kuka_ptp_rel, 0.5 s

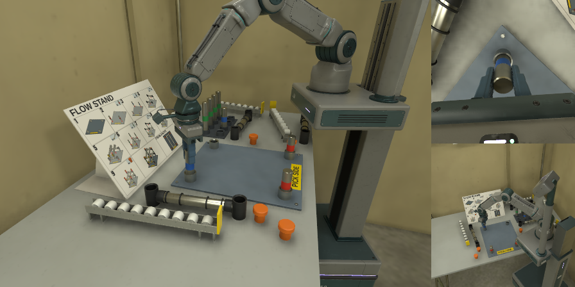R joints -30 61 4 76 -5 43 6, 585 323 840, 0 0 -100, 49 -87 0, 27. Torso joints 590. Base. Camera 487 1030 1227, 2 -90 -43, -100 -2 0

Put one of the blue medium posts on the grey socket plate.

PTP_REL {A1 0.11, A2 -0.20, A3 0.04, A4 0.39, A5 0.01, A6 -0.19, A7 -0.11}
GRIP(55.3)
